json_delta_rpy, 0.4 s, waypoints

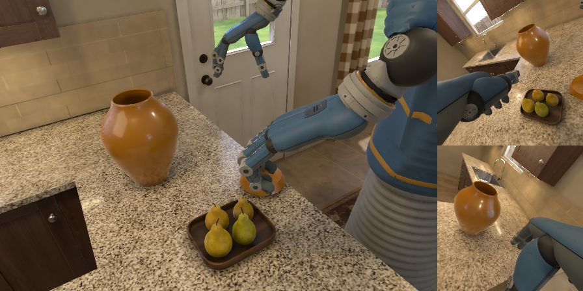R 695 18 350, 0 2 -100, 100 -1 0, 154, tips 26 -17 196, 37 167 198, 7 168 200, -22 168 194. L 449 604 327, 1 -1 -100, -100 0 -1, 0, tips 107 -152 127, 41 -130 168, 8 -136 178, -24 -127 169. Camera 440 1124 756, 27 -80 -54, -96 -27 -7

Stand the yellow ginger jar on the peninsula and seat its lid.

{"right": {"position": {"x": 19.8, "y": 18.7, "z": -16.1}, "rotation": {"roll": 11.5, "pitch": 0.9, "yaw": -8.4}}, "left": {"position": {"x": 28.8, "y": -8.5, "z": -5.6}, "rotation": {"roll": -2.1, "pitch": -5.8, "yaw": 0.6}, "thumb": {"thumb_x": -0.7, "thumb_y": 0.3, "thumb_z": -0.2}, "index": {"index_x": 0.0, "index_y": 0.2, "index_z": -0.1}, "middle": {"middle_x": 0.2, "middle_y": -0.1, "middle_z": -0.7}, "ring": {"ring_x": -0.1, "ring_y": 0.2, "ring_z": 0.0}}}
